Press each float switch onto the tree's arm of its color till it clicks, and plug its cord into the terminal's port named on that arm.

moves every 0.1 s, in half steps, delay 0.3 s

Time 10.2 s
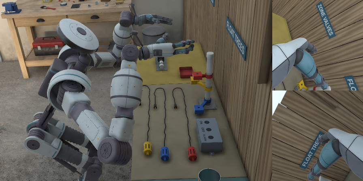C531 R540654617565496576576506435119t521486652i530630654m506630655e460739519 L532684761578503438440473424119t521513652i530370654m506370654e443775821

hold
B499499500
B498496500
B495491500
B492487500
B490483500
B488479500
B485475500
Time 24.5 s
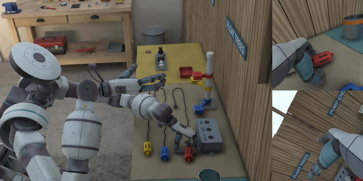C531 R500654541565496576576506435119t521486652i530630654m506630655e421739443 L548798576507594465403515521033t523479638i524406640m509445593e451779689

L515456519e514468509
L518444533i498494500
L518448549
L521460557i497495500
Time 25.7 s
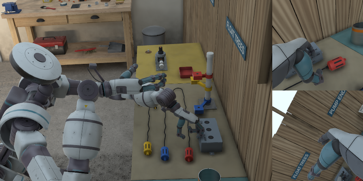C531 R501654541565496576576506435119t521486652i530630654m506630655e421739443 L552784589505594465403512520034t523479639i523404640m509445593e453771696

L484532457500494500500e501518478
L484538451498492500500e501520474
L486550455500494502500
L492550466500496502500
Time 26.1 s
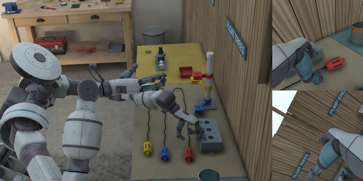C531 R501654541565496576576506435119t521486652i530630654m506630655e421739443 L551786585505594465402512518034t523479639i523405640m509445593e453773693

L497538480i500498500
L499534488
L504528492i500497500
L506528494i500497500
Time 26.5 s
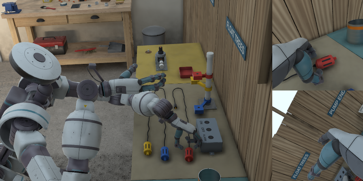C531 R501654541565496576576506435119t521486652i530630654m506630655e421739443 L548794577508593465402514514033t523479639i524407640m509445593e452778689

L508522498
Li499497500
L504506504
hold
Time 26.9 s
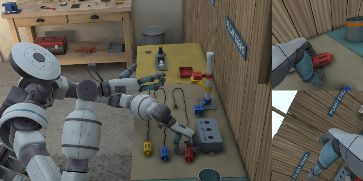C531 R501654541565496575576506435119t521486652i530630654m506630655e421739443 L548798574509593465402514514034t523479638i524405640m509445593e452780688

hold
L506492504i499499500
L506476508
L509456518i498499500
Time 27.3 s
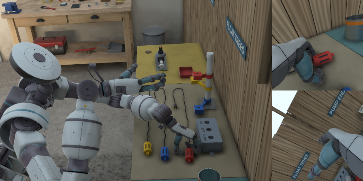C531 R501654541565496576576506435119t521486652i530630654m506630655e421739443 L548798574508593465402513515034t523479638i524404640m509445593e452780687

L509444532i498498500
L512448545e503468530
L513462553
L512472547
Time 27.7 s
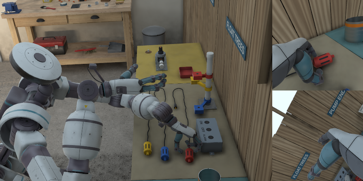C531 R501654541565496576576506435119t521486652i530630654m506630655e421739443 L549792576507593465402513515034t523479638i523405640m509445593e453776689

L508482536i499500500
L505488520i500501500
Li500502500
hold
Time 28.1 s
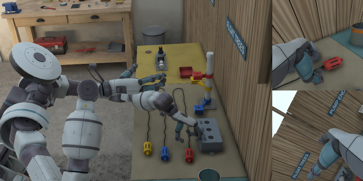C531 R501654541565496576576506435119t521486652i530630654m506630655e421739443 L551785585507593465402513514035t523479639i523403640m509445593e452772695

hold
L497510488
L493520472500498500500
L490534456
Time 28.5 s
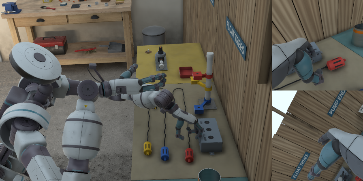C531 R501654541565496576576506435119t521486652i530630654m506630655e421739443 L551784587507593465402512514034t523479639i523405640m509445593e452772695

L488540451500496500500
L490542456e503518472
L494540466i500498500
L499534480
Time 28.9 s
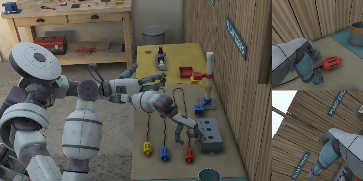C531 R501654541565496576576506435119t521486652i530630654m506630655e421739443 L549790579507593465402512512033t523479639i523406640m509445593e453776690

L499534486
L502524494
L502520496
L502508498500500502500
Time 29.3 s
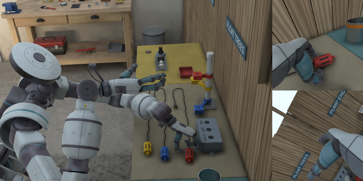C531 R501654541565496576576506435119t521486652i530630654m506630655e421739443 L548796574508593465402513512034t523479639i524405640m509445593e452779687

hold
L502506500
hold
L502504500
